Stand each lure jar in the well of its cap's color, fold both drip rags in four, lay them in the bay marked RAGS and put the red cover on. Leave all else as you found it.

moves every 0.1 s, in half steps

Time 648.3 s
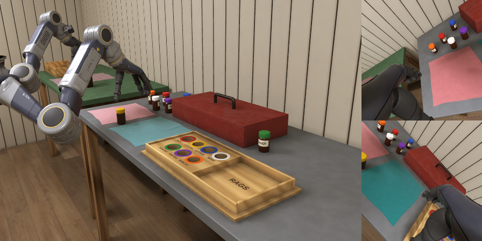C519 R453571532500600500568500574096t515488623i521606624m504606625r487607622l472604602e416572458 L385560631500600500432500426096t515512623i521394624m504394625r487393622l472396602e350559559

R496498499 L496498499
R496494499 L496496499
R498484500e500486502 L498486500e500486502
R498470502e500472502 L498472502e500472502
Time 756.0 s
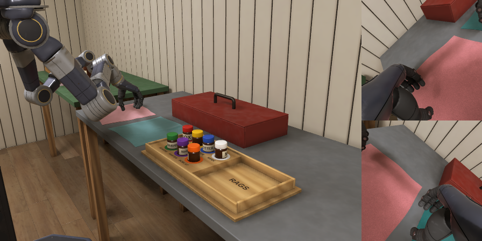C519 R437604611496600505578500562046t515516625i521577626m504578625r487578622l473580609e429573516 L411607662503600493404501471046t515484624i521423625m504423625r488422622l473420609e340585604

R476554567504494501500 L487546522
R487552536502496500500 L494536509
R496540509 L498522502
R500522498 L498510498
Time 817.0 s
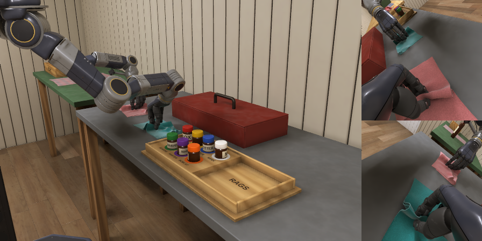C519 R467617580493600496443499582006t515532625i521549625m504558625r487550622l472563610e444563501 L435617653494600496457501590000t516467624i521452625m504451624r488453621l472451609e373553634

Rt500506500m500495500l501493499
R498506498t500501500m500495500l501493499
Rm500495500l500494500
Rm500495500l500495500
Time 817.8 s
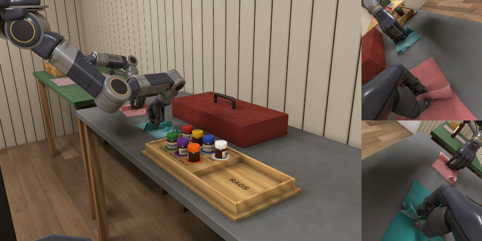C519 R468617580493600496443499582001t516535625i521550625m504551625r487547622l472549609e444563501 L435617653494600496457501590000t516467624i521452625m504451624r488453621l472451609e373553634

Ri499490496
hold
Rt501520493i499489496m500496498
hold
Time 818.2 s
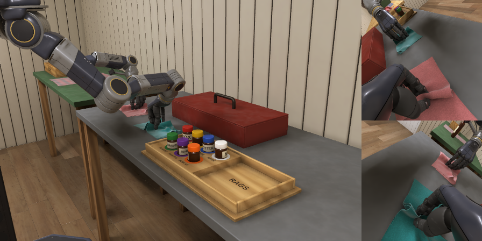C519 R468617580493600496443499582000t516535625i522550626m505551625r487547622l472549609e444563501 L435617653494600496457501590000t516467624i521452625m504451624r488453621l472451609e373553634

hold
Rt501520493
R498498500 L496500497
R498486500 L496486497
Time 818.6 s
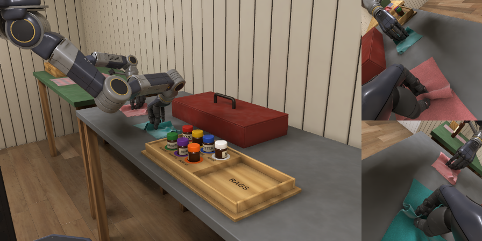C519 R467617580493600496443499582000t515536625i523550626m504551625r487547622l472549609e444563501 L435617653493600496457501590000t516466624i521451625m504451624r488453621l472451609e373554634

R498472500 L496472497
R498462498 L496460497
R496456497t502520493m500495498 L495452497m500503499
R496450497 L496444497
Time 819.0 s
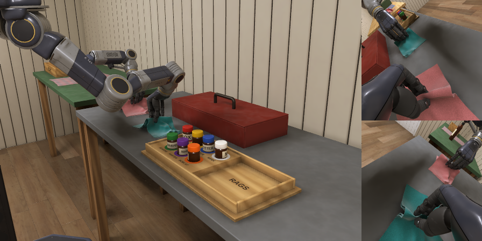C519 R467608580493600496443499582000t514537624i523550626m504551625r487547622l472549609e445562500 L435608653494600496457501590000t516466624i521451625m504451624r488453621l472451609e371556634

R498442500 L498436498
R500432500i497489495 L498426500i499511495
R498420498500504500500e521474496 L498414500500496500500
R498412498500508500500i497488495e522472492 L496404497500488502500
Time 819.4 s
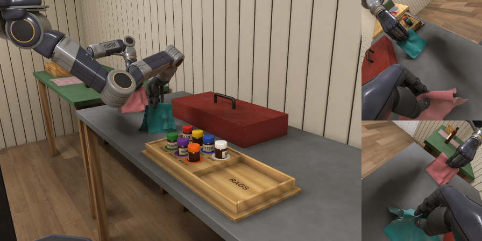C519 R468592580493600496445499584000t514537624i522551626m503551625r487547622l472549609e448558498 L435591653494600495455501589000t516466624i523452625m504451625r488453621l472451609e371554635

R495412495500516500500e516476491 L493410493500480502500
R491416492500524500500e509484486 L489428485500472500500
R494436491500532500500e504494480 L485450483498468500500
R493464493500534502500 L487472485498464500500
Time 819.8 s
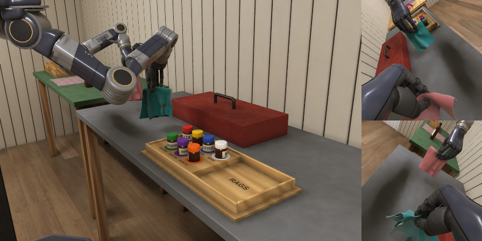C519 R467576578492600498463499593000t513537624i521551626m503551625r487547622l472549609e450555494 L433576650495600494436502577000t516466624i523452625m504451625r488453621l472451609e368557635

R495482495500536502500 L490484488500462502500
R495486495500536500500 L490488490500462502500
R495486493500536500500 L488486487500464500500
R493486493500534500500 L487486485500464500500
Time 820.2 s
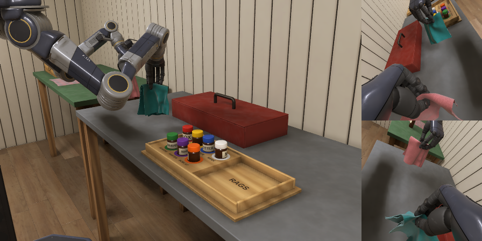C519 R466573577491600500490499600000t513537624i521551626m503551625r487547622l472549609e447558490 L431573648496600493417501556000t515466624i523452625m504451625r488453621l472451609e364564630

R493484493500534500500 L487484483500462500500
R493486493500536500500 L487484483500462500500
R493486493500536500500 L487486483500464500500i497510496
R493484493500536500500 L487486483500464502500
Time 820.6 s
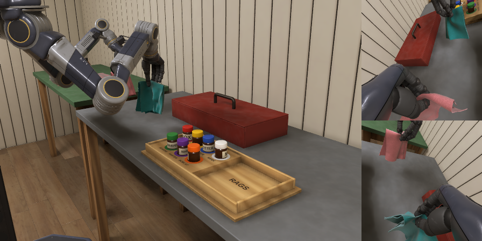C519 R465570576492600503518499598000t513537624i521550626m503551625r487547622l472549609e445561488 L428570644498600492404501529000t515466624i522452625m504451625r488453621l472451609e361570625

R493484493498536500500e498500491 L485484483500464502500
R492486490498536500500 L485484483500462500500t502483494m500504498
R494484491500536500500 L485486485500462500500
R491484492500534500500 L487486485500464500500
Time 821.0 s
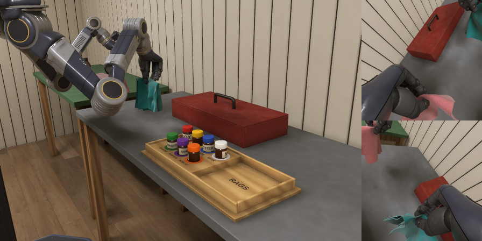C519 R464567574493600505544499590000t512537624i521550626m503551625r487547622l472549609e444562487 L425567641501600491400501500000t514466624i521452625m503451625r488453621l472451609e359574620

R493484493498534500500 L487484483500464500500
R493486493498536500500 L487484483500462502500
R493486493500536500500 L485486485500462502500
R491484492500536500500 L485486483500464500500
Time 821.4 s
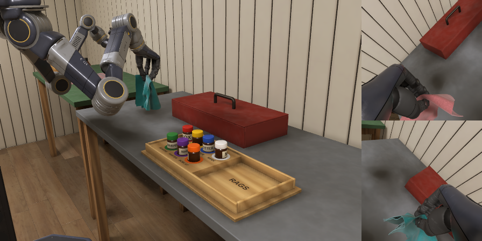C519 R463564573494600506567500574000t512537624i521550626m503551625r487547622l472549609e444562489 L423564637503600491404500472000t514466624i521452625m503451625r488453621l472451609e358576617

R491484492500534500500 L487484483500464500500
R491484492498534500500e515488517 L487484483500464500500
R495488493498528500500e513486515 L488488487502470502500
R495492497500520500500e508492512 L492492490502480502500
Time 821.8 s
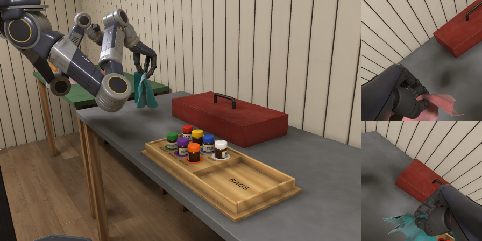C519 R461561571495600507582500557000t512537624i521550626m503551625r487547622l472549609e446560492 L421561634504600493414500449000t514466624i521452625m503451625r488453621l472451609e359577614

R496494497500512500500 L495494495500488500500
hold
hold
hold
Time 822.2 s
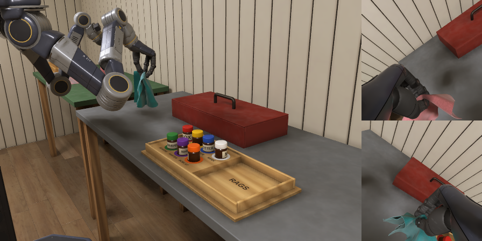C519 R461560571496600507584500554000t512538624i521550626m503551625r487547622l472549609e447559493 L420561634505600493416500446000t514466624i521452625m503451625r488453621l472451609e360576614

hold
hold
hold
hold
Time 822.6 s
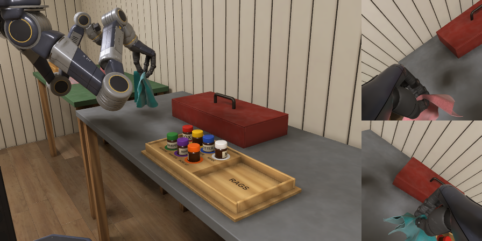C519 R461560571496600507584500554000t512537624i521550626m503551625r487547622l472549609e447559493 L420561634505600493416500446000t514466624i521452625m503451625r488453621l472451609e360576614

hold
hold
hold
hold
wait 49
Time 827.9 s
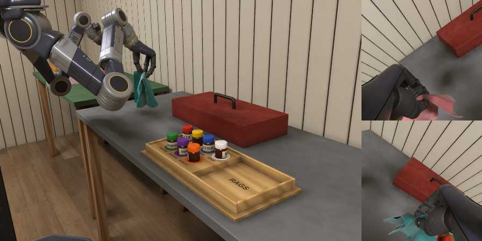C519 R461560571496600507584500554000t512537624i521550626m503551625r487547622l472549609e447559493 L420561634505600493416500446000t514466624i521452625m503451625r488453621l472451609e360576614

hold
hold
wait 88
B500498500
B499492500
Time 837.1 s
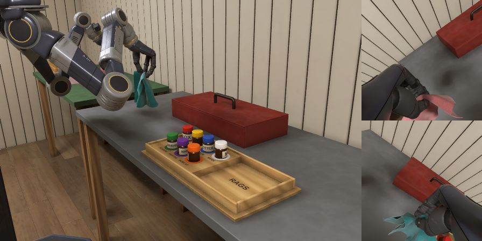C519 R462560571496600507584500554000t512537624i521550626m503551625r487547622l472549609e447559493 L421561634505600493416500446000t514466624i521452625m503451625r488453621l472451609e360576614

B498484500
B497477500
B496470499
B495463499
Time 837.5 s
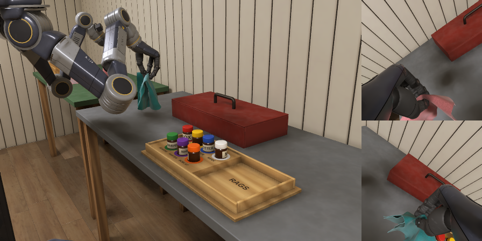C519 R467560560496600507584500554000t512538624i521550626m503551625r487547622l472549609e451559484 L426561623505600493416500446000t514466624i521452625m503451625r488453621l472451609e364576605

L499498496 B495457500
L499498496 B494452500
B493447499
B493443499
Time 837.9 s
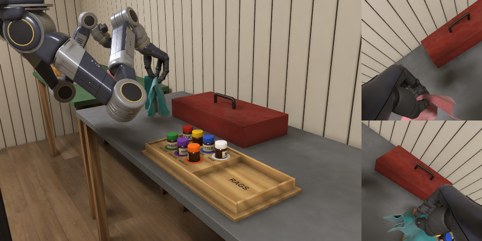C519 R476560540496600507584500554000t512537624i521550626m503551625r487547622l472549609e460559465 L435561603505600493416500446000t514466624i521452625m503451625r488453621l472451609e373576586

B493439499
B492436499
B492434499
B492433499
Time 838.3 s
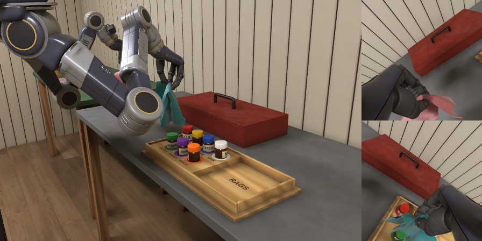C519 R489560513496600507584500554000t512538624i521550626m503551625r487547622l472549609e472559439 L448561576505600493415500447000t514466624i521452625m503451625r488453621l472451609e386576560

B492433499
B491433500
B492434500
B492437499
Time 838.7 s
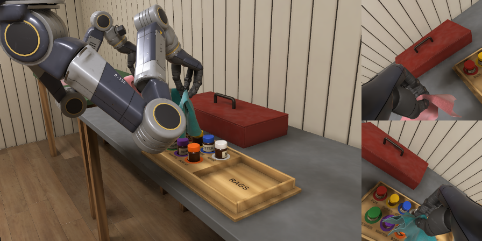C519 R502560486496600507585500553000t512538624i521550626m503551625r487547622l472549609e485559411 L461561549505600493415500447000t514466624i521452625m503451625r488453621l472451609e399576533

B492440499
B493443499
B494446499
B494451499
